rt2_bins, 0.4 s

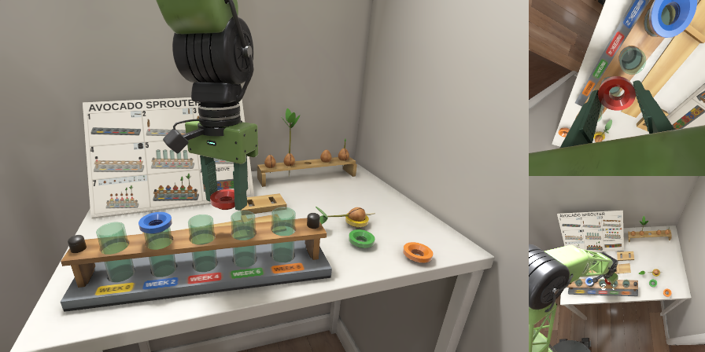R 677 81 150, 0 -1 -100, 2 100 -1, 53. Base. Camera 310 -217 402, 79 47 -40, 51 -86 -1

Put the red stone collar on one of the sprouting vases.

0 108 153 118 129 128 130 153 128 128 128
